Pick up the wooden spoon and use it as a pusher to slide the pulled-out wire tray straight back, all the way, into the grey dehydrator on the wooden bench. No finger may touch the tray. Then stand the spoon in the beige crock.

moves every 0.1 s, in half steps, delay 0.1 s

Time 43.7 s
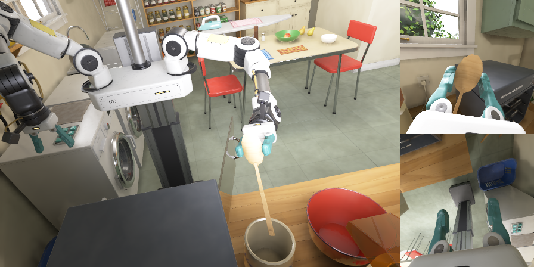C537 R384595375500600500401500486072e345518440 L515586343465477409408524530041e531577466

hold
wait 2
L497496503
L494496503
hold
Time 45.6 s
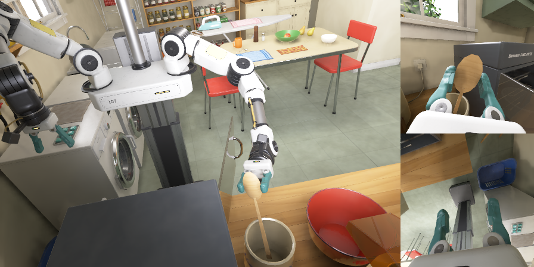C537 R384595375500600500401500486072e345518440 L515618343465477409408525530041e523593459

L499534501
L499522501
L497512503
hold
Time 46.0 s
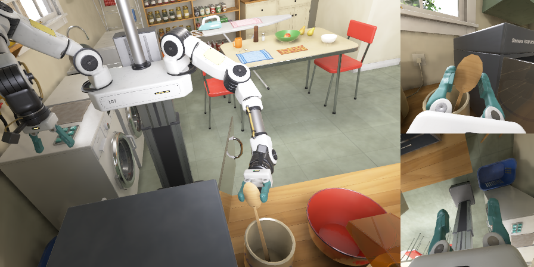C537 R384595375500600500401500486072e345518440 L515626343465477409408525530041e520596456

hold
L499498501
hold
hold
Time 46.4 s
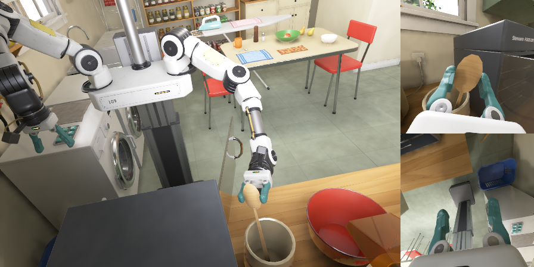C537 R384595375500600500401500486072e345518440 L515627343465477409408525530041e520597456

hold
L500496503500500500527
hold
hold
hold
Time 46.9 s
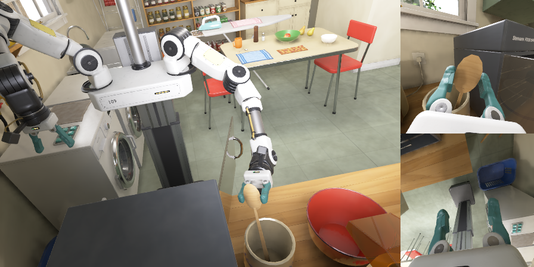C537 R384595375500600500401500486072e345518440 L515627343465478409408524530048e520597455

hold
hold
L499498507
L502500513
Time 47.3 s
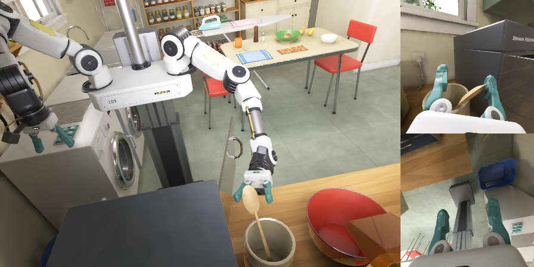C537 R384595375500600500401500486072e345518440 L515627343465478409408525530068e520597455

L510502525
L519504539e511510535
L529498554e519508550
L538488562
